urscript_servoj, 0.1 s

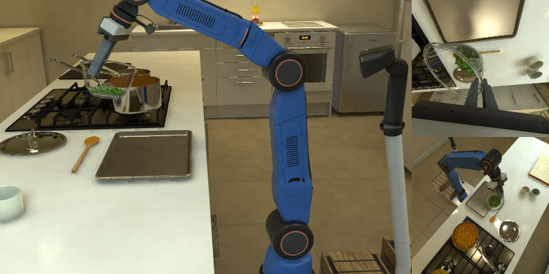R joints -5 -1 66 -4 83 19, 877 -43 269, 53 -3 -84, 22 97 10, 11. Camera 573 1334 546, -2 -94 -34, -100 2 -2
servoj([-0.0802, -0.0145, 1.1526, -0.0756, 1.4420, 0.3241])
rq_move(233)

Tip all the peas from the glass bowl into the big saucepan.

servoj([0.0322, 0.0321, 1.0651, -0.0438, 1.4755, 0.3349])
rq_move(252)
